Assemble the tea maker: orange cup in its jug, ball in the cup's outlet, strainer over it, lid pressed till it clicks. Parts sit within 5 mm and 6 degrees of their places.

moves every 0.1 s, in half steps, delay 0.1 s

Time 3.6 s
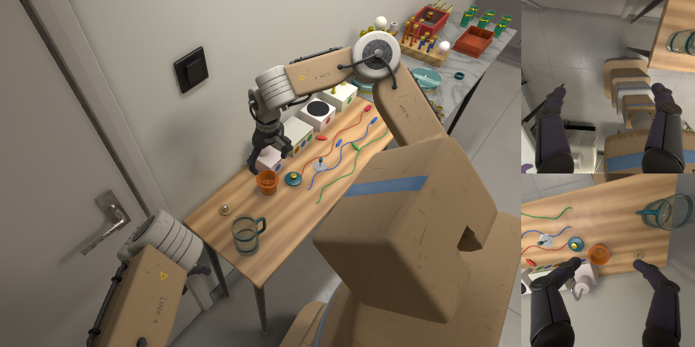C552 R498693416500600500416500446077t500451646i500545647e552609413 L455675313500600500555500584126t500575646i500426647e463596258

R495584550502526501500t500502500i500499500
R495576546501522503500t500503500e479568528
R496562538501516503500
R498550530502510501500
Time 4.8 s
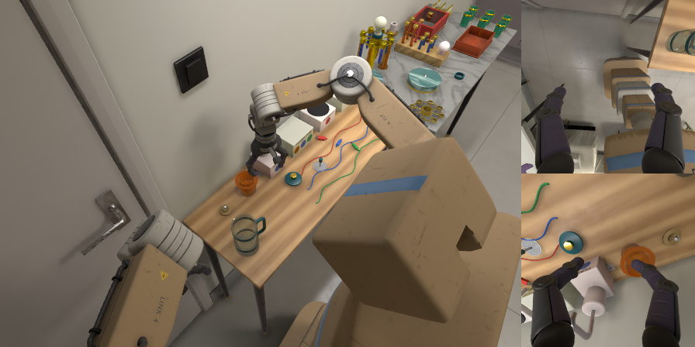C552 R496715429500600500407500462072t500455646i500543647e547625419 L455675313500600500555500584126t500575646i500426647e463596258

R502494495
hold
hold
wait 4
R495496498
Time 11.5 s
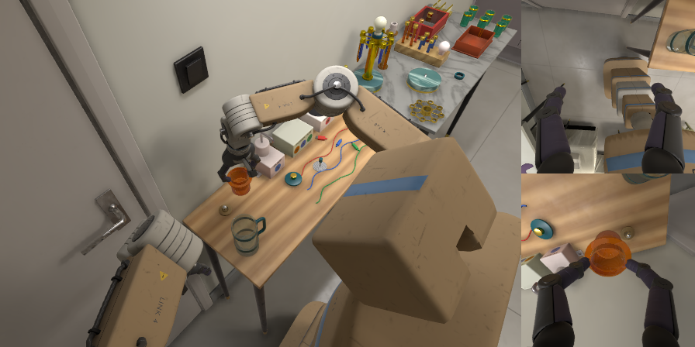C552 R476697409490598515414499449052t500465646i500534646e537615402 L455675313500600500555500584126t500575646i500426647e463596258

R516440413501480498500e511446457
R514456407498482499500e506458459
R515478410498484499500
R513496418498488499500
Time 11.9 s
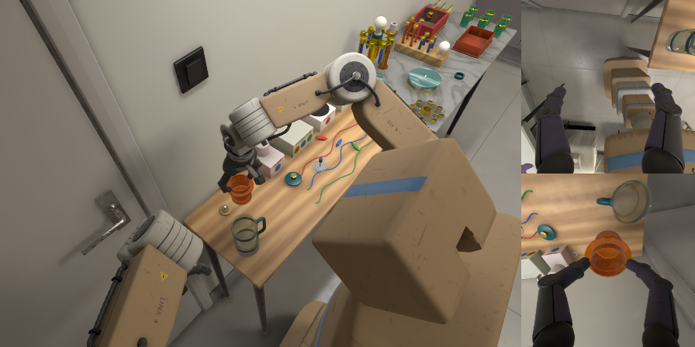C552 R479686391489598514422500438052t500465646i500534646e539605394 L455675313500600500555500584126t500575646i500426647e463596258

R513506429498490499500
R510510445
R508508464
R505504478
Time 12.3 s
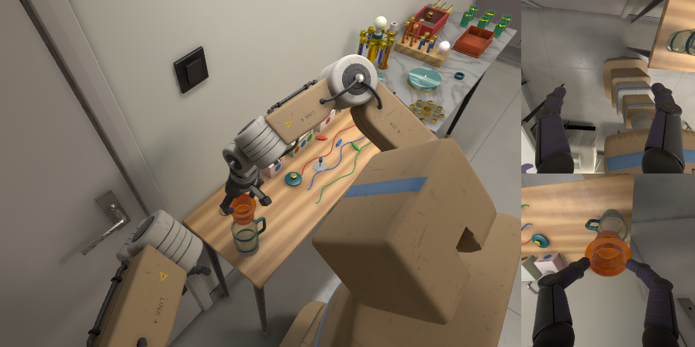C552 R480688377488598513426500433052t500465646i500534646e537606391 L455675313500600500555500584126t500575646i500426647e463596258

R504500491
hold
R504496500500498500500
hold
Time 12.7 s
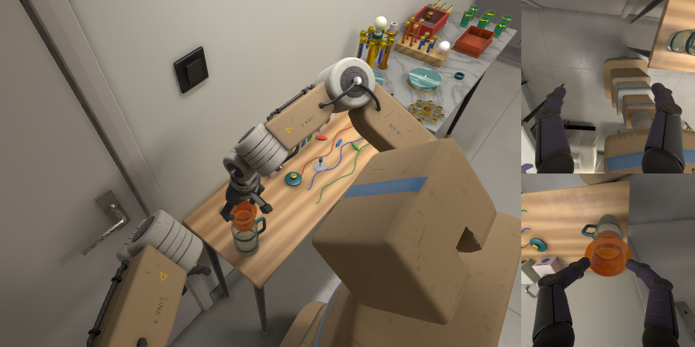C552 R481688375488598513426500433052t500465646i500534646e536606390 L455675313500600500555500584126t500575646i500426647e463596258

hold
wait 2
R502498501
hold
R502498501
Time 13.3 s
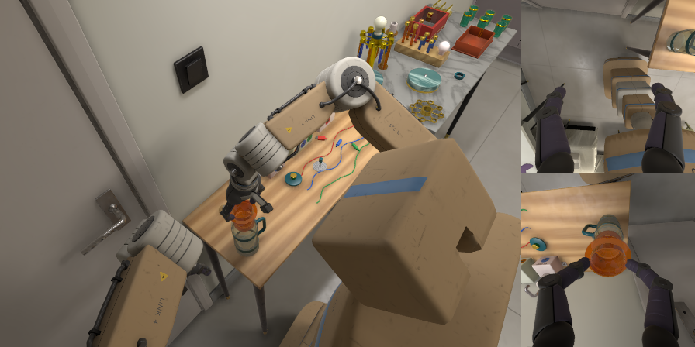C552 R481688376488598513426500433052t500465646i500534646e536606391 L455675313500600500555500584126t500575646i500426647e463596258

hold
hold
R503496499
hold
hold
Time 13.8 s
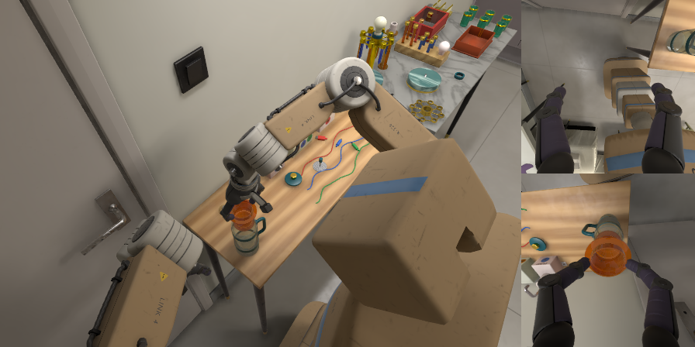C552 R481688376488598513426500433052t500465646i500534646e536606390 L455675313500600500555500584126t500575646i500426647e463596258

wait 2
R502506501
R502518501
R502528501
R502536501
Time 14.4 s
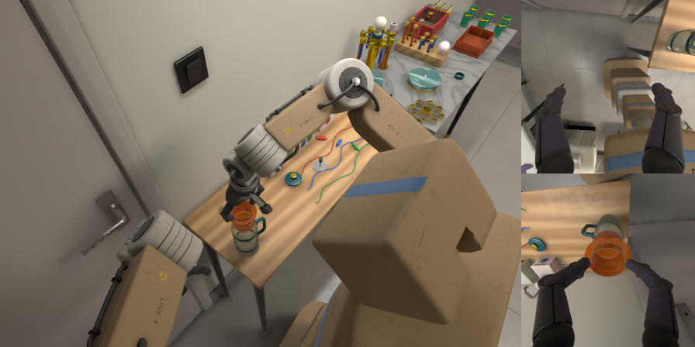C552 R480691376488598513426500433052t500465646i500534646e535608391 L455675313500600500555500584126t500575646i500426647e463596258

R503544499
R504546500
R504542500
R503532499e490516502
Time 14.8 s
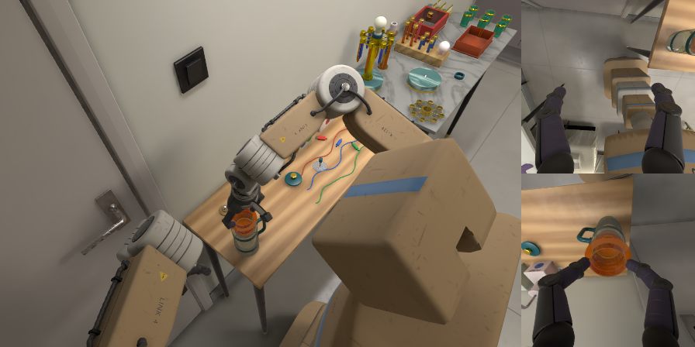C552 R481701376489598513426500433052t500465646i500534646e532613393 L455675313500600500555500584126t500575646i500426647e463596258

R503522499
R502512501
R503506499
hold
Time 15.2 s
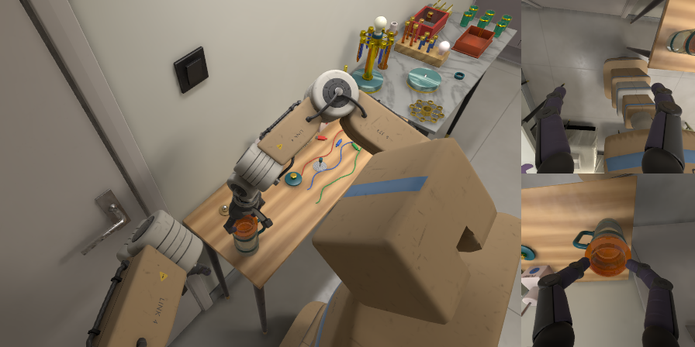C552 R480706376489598513426500433052t500465646i500534646e531615393 L455675313500600500555500584126t500575646i500426647e463596258

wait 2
Rt500507499i500489498
Rt500499500i500499500
Rt500498500i500502500
Rt500496500i500504500
Rt500494500i500507500
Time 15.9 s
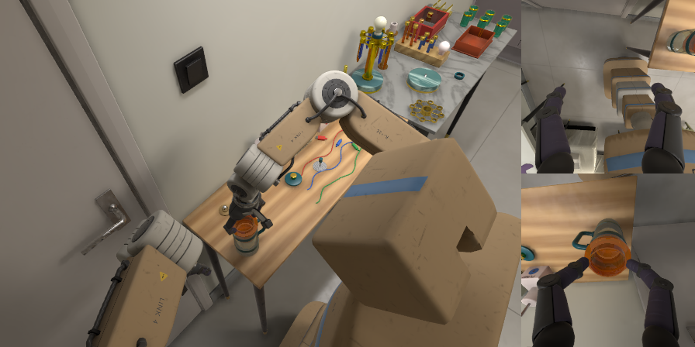C552 R480706376488598513426500433057t500463646i500536647e531615393 L455675313500600500555500584126t500575646i500426647e463596258

hold
hold
Ri500501500
Rt500501500
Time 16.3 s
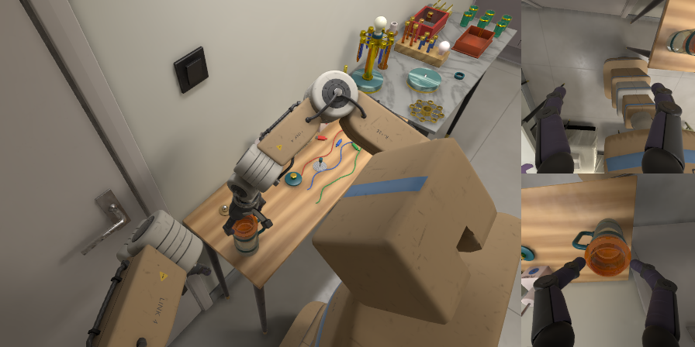C552 R480706376488598513426500433067t500458646i500542647e531615393 L455675313500600500555500584126t500575646i500426647e463596258

hold
R504492502
R504480502
R493464506500498500500
R476450518500494500500
R461466537500486500500
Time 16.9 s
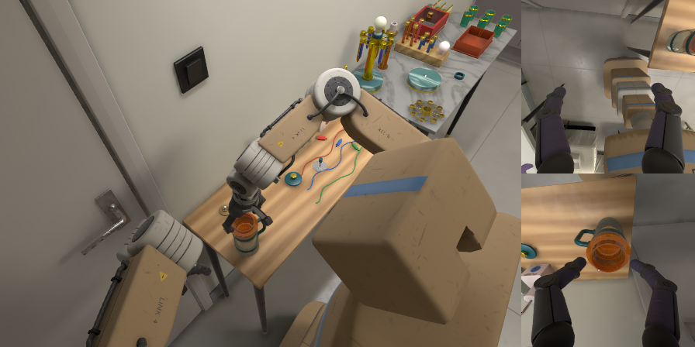C552 R479701377488598513427500432067t500458646i500542647e532612392 L455675313500600500555500584126t500575646i500426647e463596258

R451504555500478500500
R452540562500472500500
R462560560501468503500
R473570556501464503500
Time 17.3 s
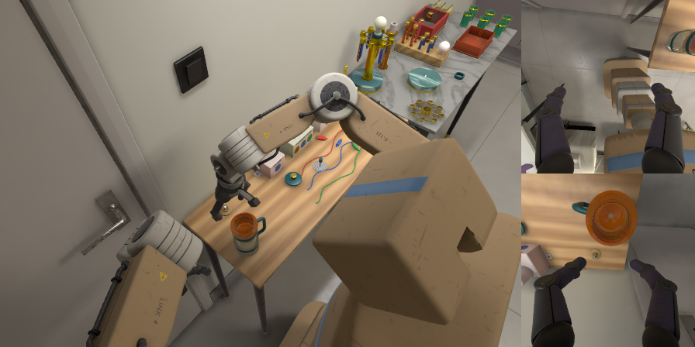C552 R469704388487599510439500420067t500458646i500542647e529618393 L455675313500600500555500584126t500575646i500426647e463596258

R478576554501464503500
R480574553501468503500e485572524
R483568552502472501500e485580519
R488558550500480500500
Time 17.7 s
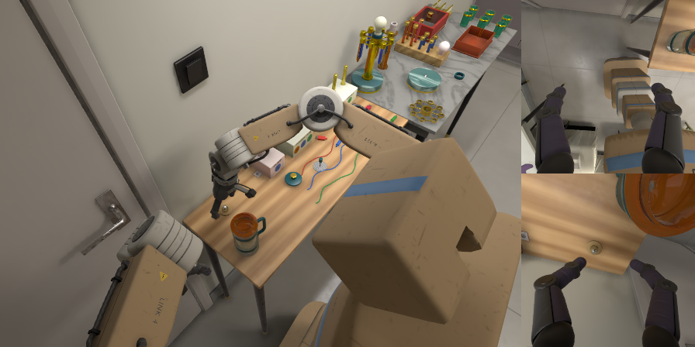C552 R463719399484599507461500408067t500458646i500542647e526632398 L455675313500600500555500584126t500575646i500426647e463596258

R492544542500486500500
R496528533501492503500
R497514521e496530500
R501506512
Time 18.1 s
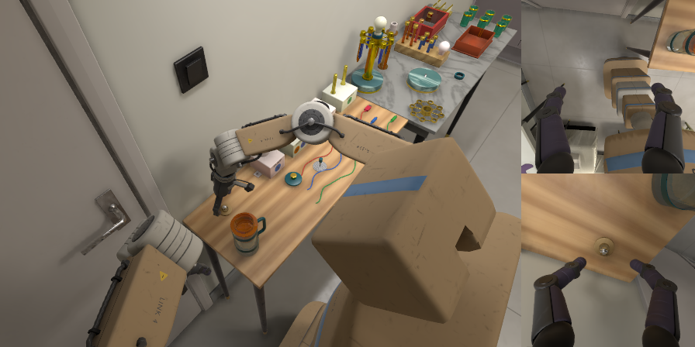C552 R461728408484599505469500405067t500458646i500542647e525640399 L455675313500600500555500584126t500575646i500426647e463596258

R503500503
hold
hold
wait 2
R505498498
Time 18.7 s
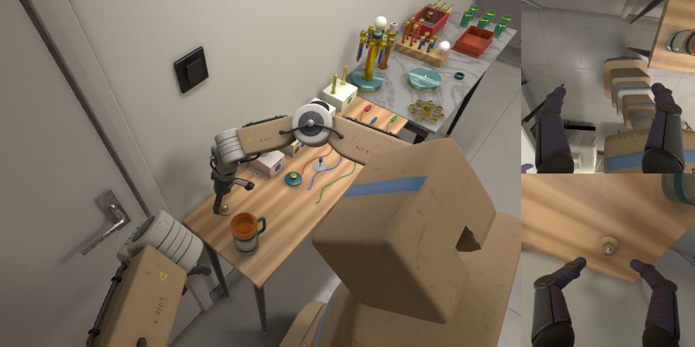C552 R461729409483598505469500405067t500458646i500542647e525640399 L455675313500600500555500584126t500575646i500426647e463596258

hold
hold
R503496497
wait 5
R503510499t500512500i500488500
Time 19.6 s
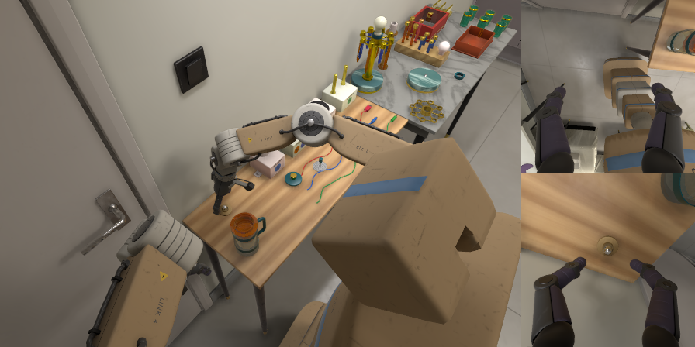C552 R461728409483598505469500405067t500458646i500542647e525640399 L455675313500600500555500584126t500575646i500426647e463596258

R502524501
R502534501t500512500i500488500
R504538500500500500500t500507500i500488500
R504532500t500504499i500495499e492540490
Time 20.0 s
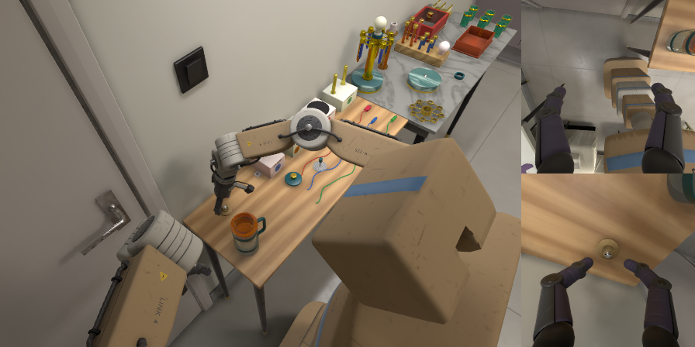C552 R460734409483598505469500405041t500472646i500529647e524646398 L455675313500600500555500584126t500575646i500426647e463596258

R504520500t500505500i500496500
R504508500t500503499i500496499
Rt500506498i500490497
Rt500502500i500498500
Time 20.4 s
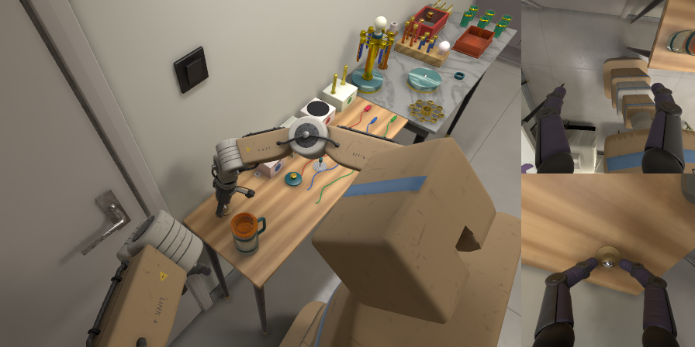C552 R460739409483598505469500405029t500477645i500522646e524649398 L455675313500600500555500584126t500575646i500426647e463596258

R505498498t500505500i500494499
Rt500499501i500500501
Rt500498501i500503501
Rt500503501i500498502
Rt500509500i500497501
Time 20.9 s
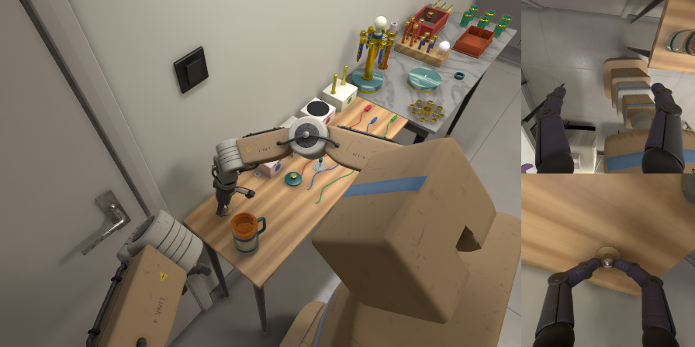C552 R461739409483598505469500405024t500479646i500519646e524649398 L455675313500600500555500584126t500575646i500426647e463596258

Rt500505500i500495500
Rt500505500i500494500
Rt500502499i500497499
Rt500506498i500492497
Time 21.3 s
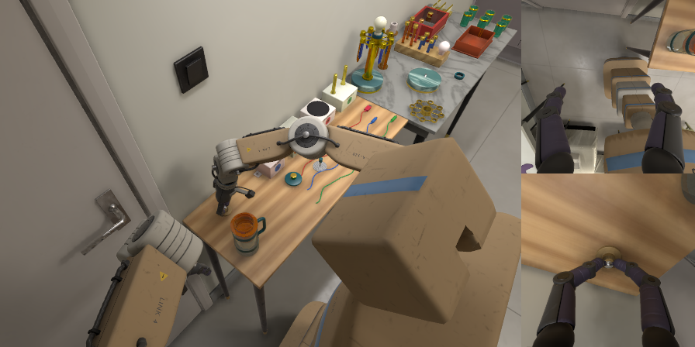C552 R461739409483598505469500405013t500486646i500515647e524649398 L455675313500600500555500584126t500575646i500426647e463596258

Rt500510496i500486494
Rt500511495i500484493
Rt500511495i500484493
hold
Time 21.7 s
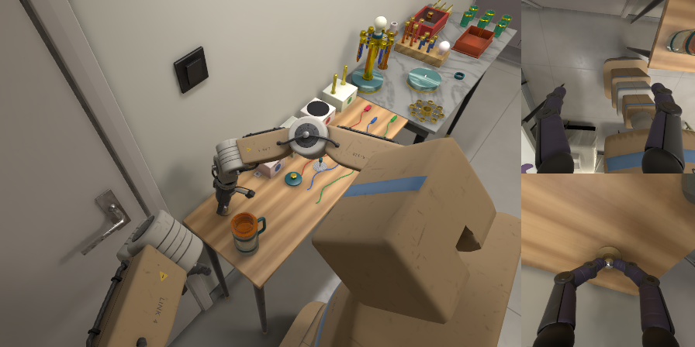C552 R461739409483598505469500405011t500487645i500515646e524649398 L455675313500600500555500584126t500575646i500426647e463596258

Rt500510496
hold
hold
R503486497
R504470495
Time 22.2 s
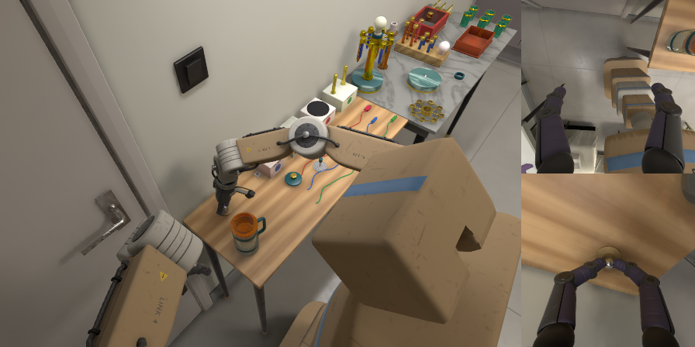C552 R460738409483598505469500405011t500487646i500515646e524649398 L455675313500600500555500584126t500575646i500426647e463596258

R509450484
R515432472
R518416460
R521408454
